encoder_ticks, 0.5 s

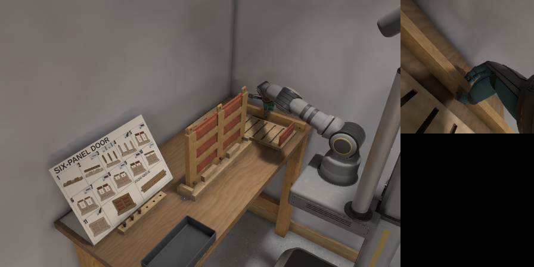R joints 1 71 -53 65 23 40 54, 529 -358 36, 0 0 -100, 4 -100 0, 34, tips 12 16 105, 17 62 105, 4 63 105. Torso joints 588. Base. Camera -109 1132 979, 49 -67 -56, -81 -59 0
2063,2859,1443,2790,2314,2504,2663,34,12,16,105,17,62,105,4,63,105,588,0,0,2048

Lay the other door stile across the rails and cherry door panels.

2064,2862,1444,2790,2314,2501,2663,16,13,26,105,18,54,105,4,54,105,588,0,0,2048
